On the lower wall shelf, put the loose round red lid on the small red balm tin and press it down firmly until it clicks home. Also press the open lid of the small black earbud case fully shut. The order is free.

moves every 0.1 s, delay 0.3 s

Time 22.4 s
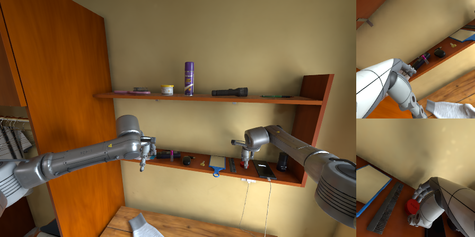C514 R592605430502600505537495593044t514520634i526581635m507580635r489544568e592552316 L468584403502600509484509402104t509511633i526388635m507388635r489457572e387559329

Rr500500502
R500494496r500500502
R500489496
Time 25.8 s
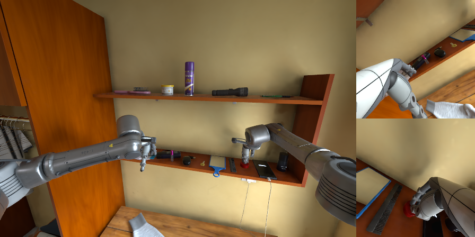C515 R592601429502600505538495593000t518545632i525560635m507559634r489544568e593550315 L468584404502600509484509402104t509511633i526388635m507388635r489457572e388559329

R489494448t499494500i500506500m500506500
R489496452t499492500i500509500m500509500
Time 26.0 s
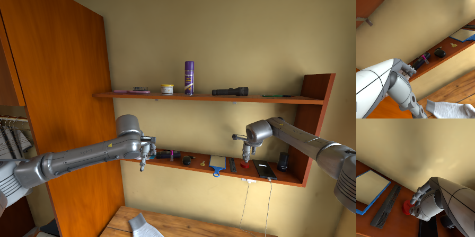C515 R591595424502600505538494592007t517539634i526563636m507563635r489544571e601545311 L468584403502600509484509402104t509511633i526388635m507388635r489457572e387558329

R490496456t498490500i500511500m500510500
R491496463t498489500i500511500m500511500
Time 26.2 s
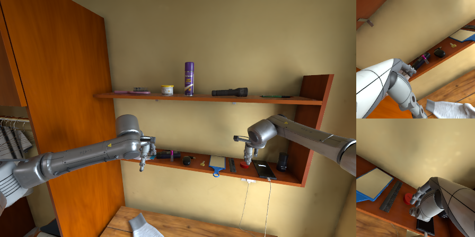C514 R589593415503600506538493592009t516538634i526563636m507563635r489544571e611543306 L468584403502600509484509402104t509511633i526388635m507388635r489457572e387559330

R493495472t498489500i500511500m500511500
R496497482t498489500i500511500m500511500
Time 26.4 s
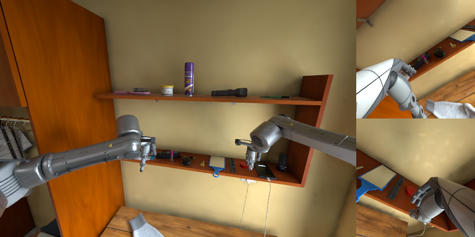C514 R585593402502600506538493592022t515532634i526570636m507570635r489544571e621539298 L468584403502600508484509402104t509511633i526388635m507388635r489457572e387559330

Rt498489500i500511500m500511500
Rt498489500i500511500m500511500
